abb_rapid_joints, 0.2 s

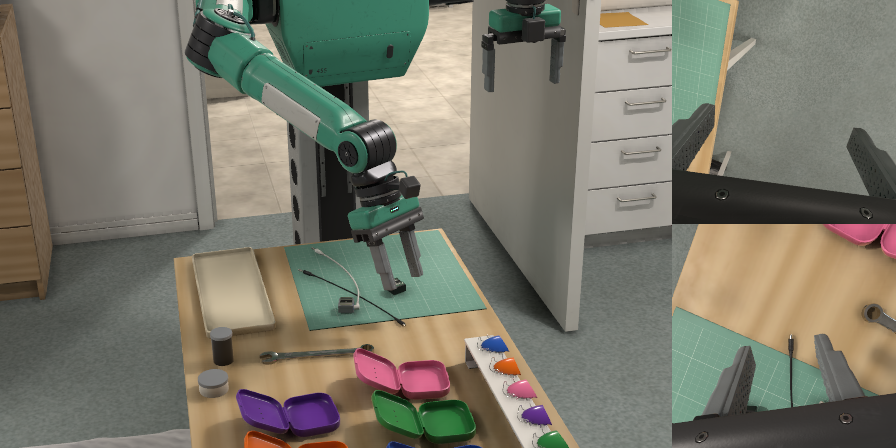R joints 94 16 -116 48 -71 54 2, 852 -150 85, 31 16 -94, 45 -89 0, 50. L joints 106 30 -91 85 103 -98 56, 640 142 302, 0 0 -100, 0 100 0, 110. Torso joints 579. Camera 2251 -632 879, -87 24 -43, 28 96 -4
T_ROB_R: MoveAbsJ [94.0,15.6,-115.8,48.3,-71.0,53.8,2.4], vmax, fine, tool0;
T_ROB_R: g_MoveTo 49.8;
T_ROB_L: MoveAbsJ [106.2,30.0,-91.2,84.9,103.3,-98.1,55.7], vmax, fine, tool0;
T_ROB_L: g_MoveTo 110.0;
Set_torso [578.9];

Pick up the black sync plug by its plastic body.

T_ROB_R: MoveAbsJ [91.1,11.1,-117.4,42.0,-72.7,50.6,11.5], vmax, fine, tool0;
T_ROB_L: MoveAbsJ [106.3,30.0,-91.1,85.0,103.3,-98.1,55.8], vmax, fine, tool0;
